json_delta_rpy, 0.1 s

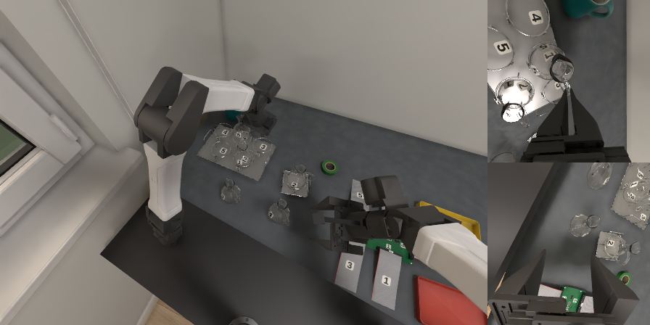R 260 -41 925, 4 43 -90, 91 35 21, 75. L 517 280 901, 43 0 -90, 90 -10 43, 6. Camera 15 34 1493, 47 26 -84, 49 -87 0

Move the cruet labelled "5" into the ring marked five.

{"left": {"position": {"x": -10.6, "y": 5.6, "z": 10.0}, "rotation": {"roll": -0.3, "pitch": -0.8, "yaw": 0.0}, "grip": 0.00}}
